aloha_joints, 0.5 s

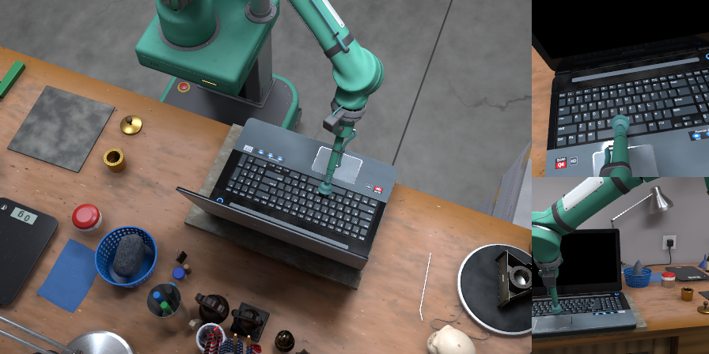R joints -68 28 1 94 -50 59 73, 419 525 45, 47 0 -88, 0 -100 0, 40. Torso joints 474. Camera 987 645 1290, -40 -19 -90, -38 92 -2
[-1.179, 0.494, 0.013, 1.648, -0.871, 1.027, 1.267, 1.00, 0.474]

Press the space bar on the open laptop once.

[-1.178, 0.497, 0.017, 1.643, -0.872, 1.030, 1.271, 1.00, 0.474]
